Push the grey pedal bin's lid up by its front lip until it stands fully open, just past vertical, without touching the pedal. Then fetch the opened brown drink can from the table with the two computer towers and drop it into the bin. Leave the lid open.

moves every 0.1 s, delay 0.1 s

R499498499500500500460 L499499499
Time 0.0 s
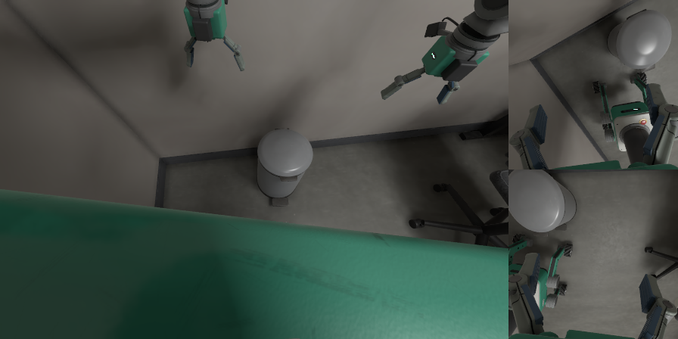C566 R599586337500600500599500489116e611473276 L475580359500600500599500489116e442472302 E507565

R496503497502499500460
R490511494505498500460
R483522489508497500500
R476531486512496501500
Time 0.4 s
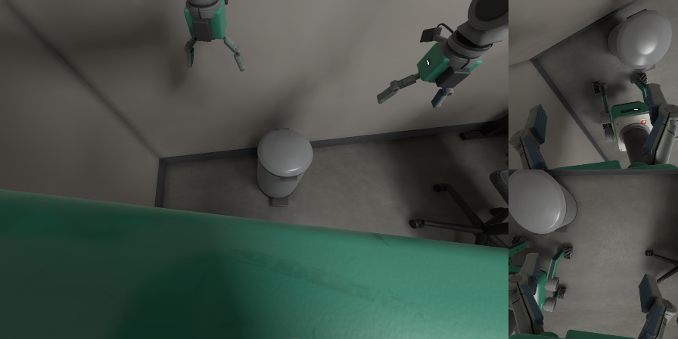C566 R595591335500600506600501491099e608472278 L475580359500600500599500489116e442472302 E507565

R471538483515495501460
R468541482516495501460
R466543480516495502460
R466542480516494502463
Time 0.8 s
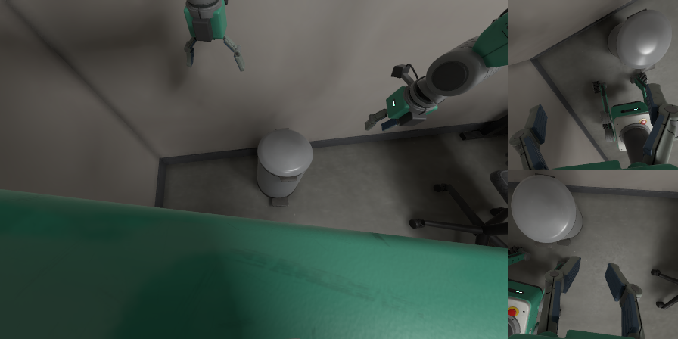C566 R583609328497596526600504498022e582475289 L475580359500600500599500489116e442472303 E507565

R467542480516494502500e416550534
R468542482517494502500e448557529
R469542482517495501500e477560526
R469543481517495501500e498563525
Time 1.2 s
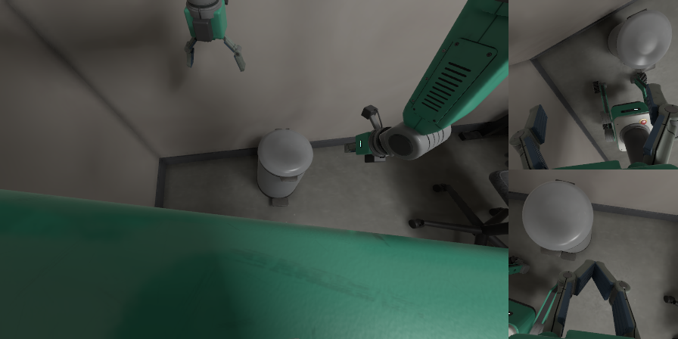C566 R571627321491588547600506508000e557496301 L476581359500600500599500489116e443472302 E507565

R468543481517494501500e513569523
R468544481517494502500e525575520
R468543481517495502500e529582513
R470542481517495502500e519583505
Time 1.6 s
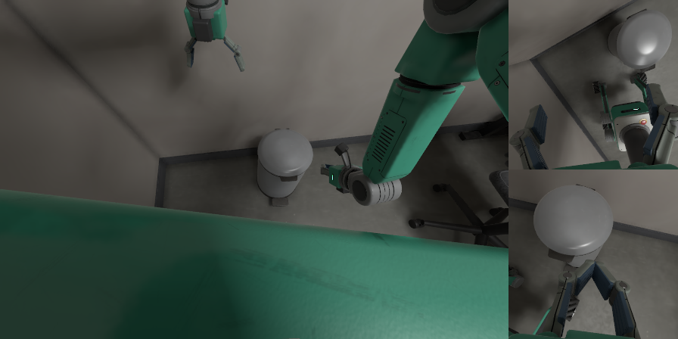C566 R557645313485575565598505517000e564526309 L476581359500600500599500489116e443472302 E507565

R470543482517495501500e504584496
R469543483516494502500e503580489
R471544486515495502500e501575483
R477546491513496501500e496566479
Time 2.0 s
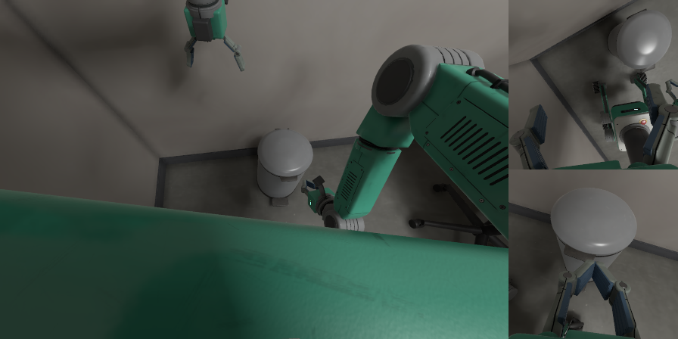C566 R545663306479559578597502525000e566558306 L476581359500600500599500489116e442472302 E507565

R481547497509497501500
R487546503506498501500
R492542508504499501500
R496537510
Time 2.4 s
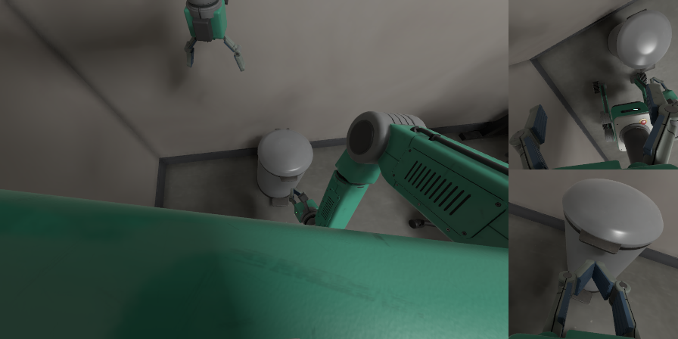C566 R539682307476550583596500528000e563579296 L476581359500600500599500489116e442472303 E507565

R499524509
R501510504
R501501501
hold
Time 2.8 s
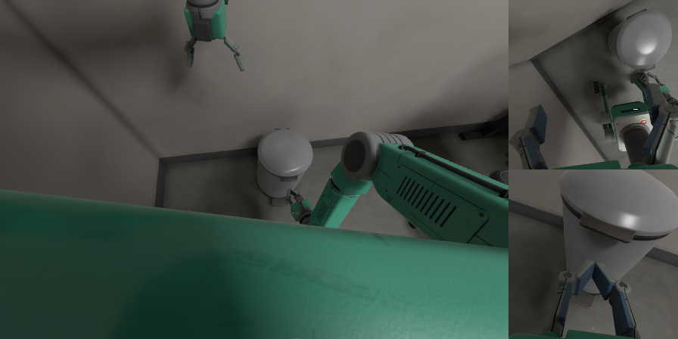C566 R539689309476550583596500528000e563583293 L476581360500600500599500489116e442472303 E507565

hold
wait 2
R500497499
hold
hold
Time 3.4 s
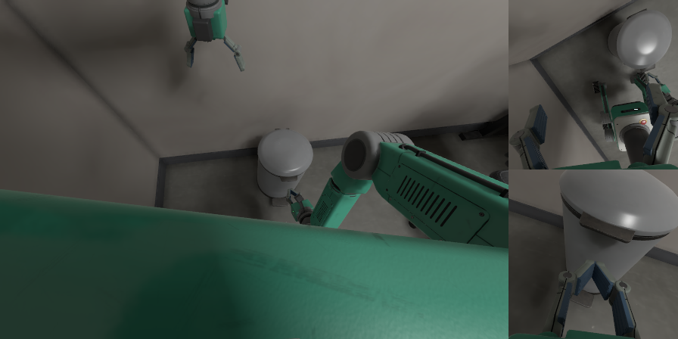C566 R539688309476550583596500528000e563583294 L476581360500600500599500489116e443472303 E507565

hold
R499499512
R498499523500499499500
R498494526
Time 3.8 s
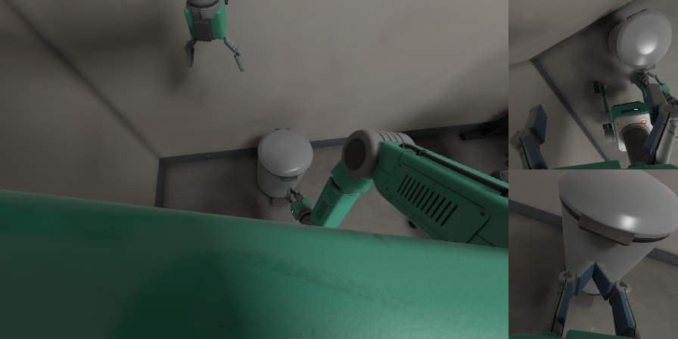C566 R539688315476550583596499529000e563582294 L476581360500600500599500489116e443472303 E507565

R499488519
R499480511 L500498499
R499475505
R499468503
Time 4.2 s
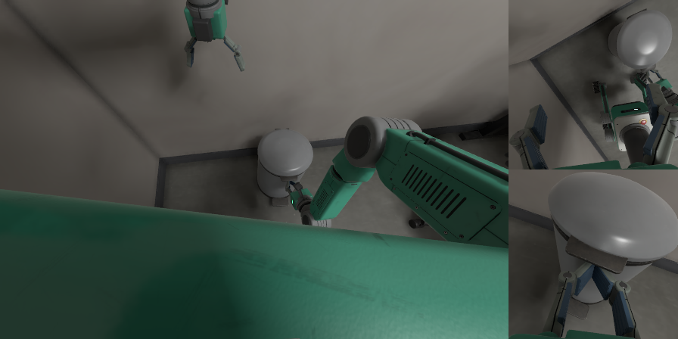C566 R539682319476551583596499529000e562574299 L476581359500600500599500489116e442472303 E507565

R499462504
R499456508e515465516
R499453511e519460516
R499449517
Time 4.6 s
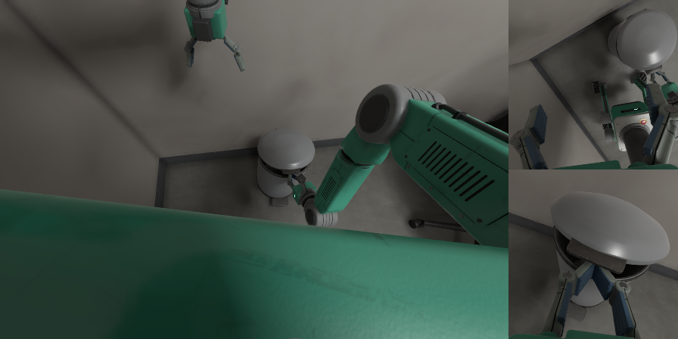C566 R538666322476551583596499528000e566560305 L476581359500600500599500489116e443472303 E507565

R498448522
R498448528
R498451532
R498453536
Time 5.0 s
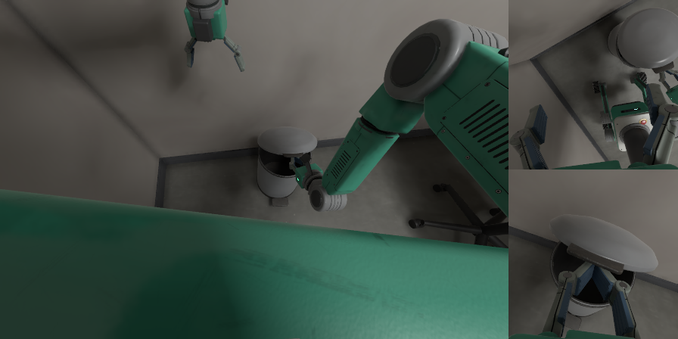C566 R537646332476551583596499529000e568539309 L476581359500600500599500489116e442472303 E507565

R497456539
R497460543
R497464545
R497470547
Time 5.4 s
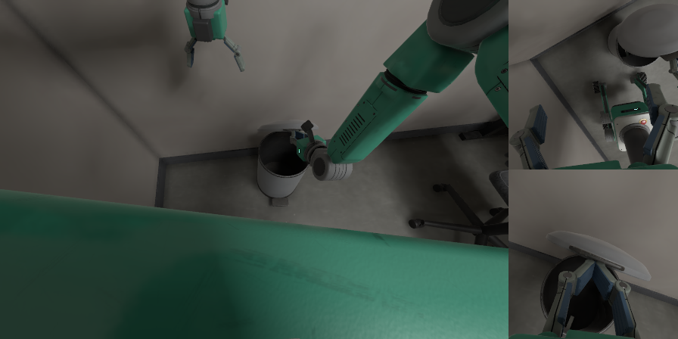C566 R536630349476550583596499529000e569520309 L476581359500600500599500489116e443472303 E507565

R496474547
R497479546
R498484542
R498489538
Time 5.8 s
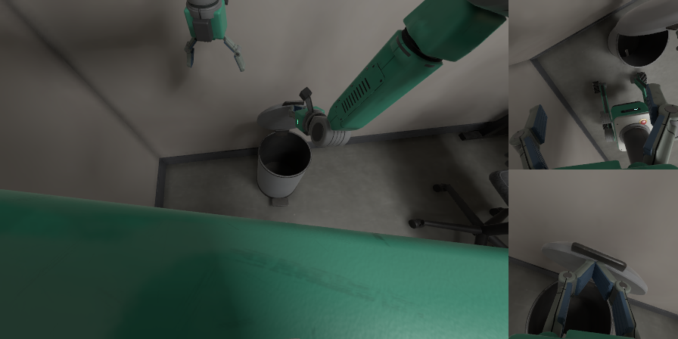C566 R535622368475550583596499529000e569514308 L476581359500600500599500489116e443472302 E507565

R498491534
R498494528
R498496524
R499497520
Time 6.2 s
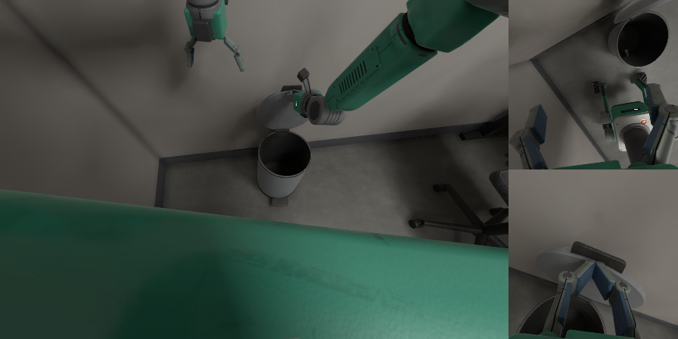C566 R534620380475550583596499529000e568515308 L476581359500600500599500489116e443472302 E507565

R499497518
R499498515
R499499512
R500499506
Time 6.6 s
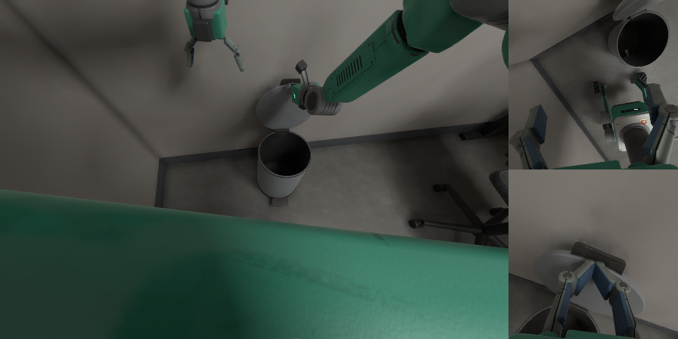C566 R534620387475550583596499529000e568517309 L476581359500600500599500489116e443472302 E507565

hold
hold
R503492485 L498500496
R507485469500501501540 L496501492
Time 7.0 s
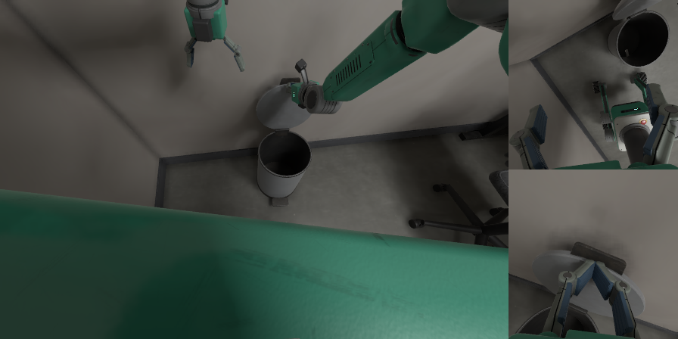C566 R534619384475550583596499529000e568516308 L475581358500600500599500489116e442472302 E507565

R515476461498503501540 L494501489
R522471461496505501540 L493501488
R531465468494506501540 L492503487
R537463474492508502540 L491505484
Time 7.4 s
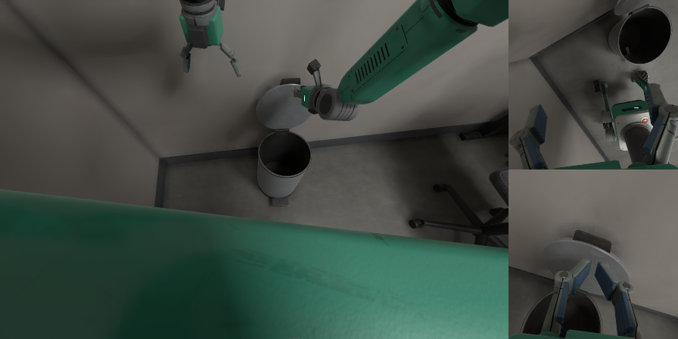C566 R544607370480555581598503522047e573500304 L472583354500600500599500489116e441470301 E507565

R541461479491509502540 L489506481
R542462480491509501527 L488506479
R542461480491509501500 L488505479
R542461480491509501500 L488506479
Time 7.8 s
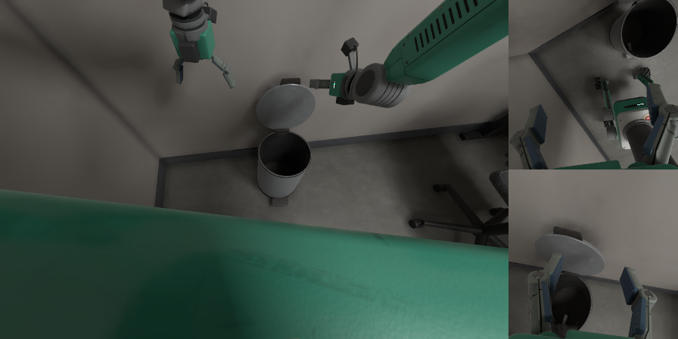C566 R561592362489565576599507509076e582481294 L467586346500600500599500489116e439467298 E507565

R542461481490509501500 L488506480
R541461481490509501500 L488506480
R541460480490510501500 L488506480
R542461480491510501500 L487506479
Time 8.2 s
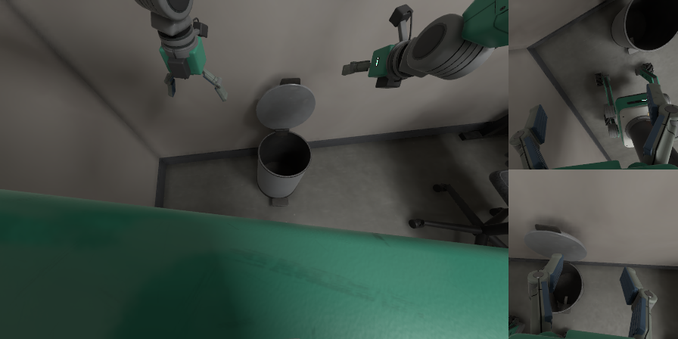C566 R578577355497574567600509495076e588465278 L463589338500600500599500489116e438465296 E507565

R542461480491510501500 L487506479
R541461480490509501500 L487506480
R541460480490509501500 L488506480
R541460480490509501500 L488506480
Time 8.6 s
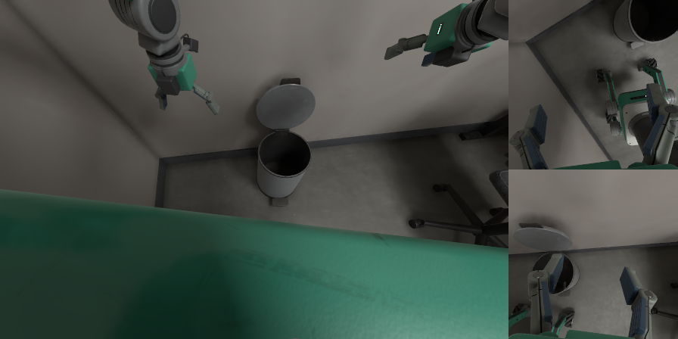C566 R592564348502581559598509484076e588453263 L458592331500600500599500489116e437463295 E507565

R541461480491510501500 L488506479
R541461480491510501500 L487506479
R541461480490510501500 L487506479
R541460480490509501500 L487506480
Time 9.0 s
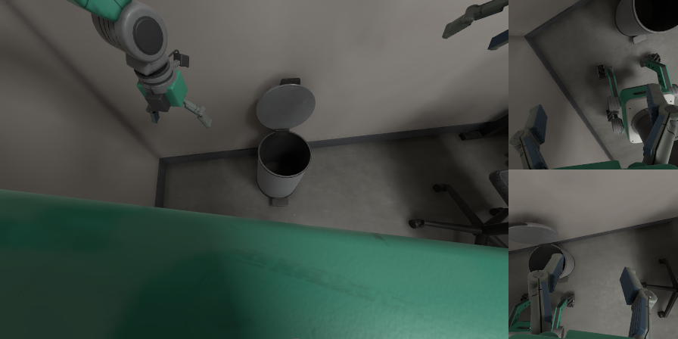C566 R609548341507588547595508470076e585447251 L453595323500600500599500489116e437462294 E507565

R541461481490509501500 L487506480
R541461480491510501500 L488506480
R541461480490510501500 L489506482
R539461480491509501500 L490505484
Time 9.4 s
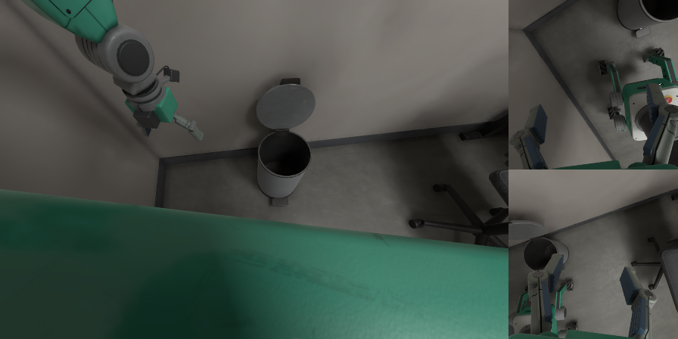C566 R626533333511593534590505457076e584445247 L448598315500600500599500489116e438462293 E507565

R533468484492507501500 L492503487
R525476487494506500500 L494502491
R517483491495504500500 L496501493
R512486493497503500500 L496502494
